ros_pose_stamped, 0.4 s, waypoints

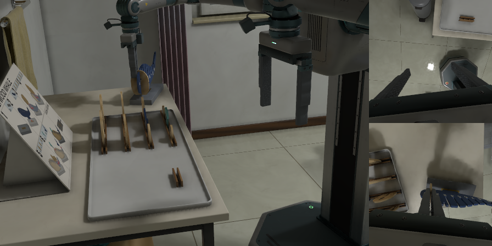R 539 -523 863, 0 0 -100, -54 -84 0, 5. L 470 377 985, 0 0 -100, 0 -100 0, 128. Base. Camera 1045 1214 1353, -35 -86 -36, -92 39 -5
right_pose: {position: {x: 0.5393, y: -0.5235, z: 0.8630}, orientation: {x: 0.959, y: -0.282, z: 0.000, w: 0.002}}
right_gripper: {position: 0.0048}
left_pose: {position: {x: 0.4705, y: 0.3774, z: 0.9854}, orientation: {x: -1.000, y: 0.000, z: 0.001, w: 0.000}}
left_gripper: {position: 0.1280}
base: {forward: 0.0000, left: 0.0000, turn_left: 0.000}

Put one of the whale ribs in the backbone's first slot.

right_pose: {position: {x: 0.5394, y: -0.5248, z: 0.8620}, orientation: {x: 0.959, y: -0.282, z: -0.001, w: 0.002}}
right_gripper: {position: 0.0152}
left_pose: {position: {x: 0.4705, y: 0.3772, z: 0.9855}, orientation: {x: -1.000, y: 0.000, z: 0.001, w: 0.000}}
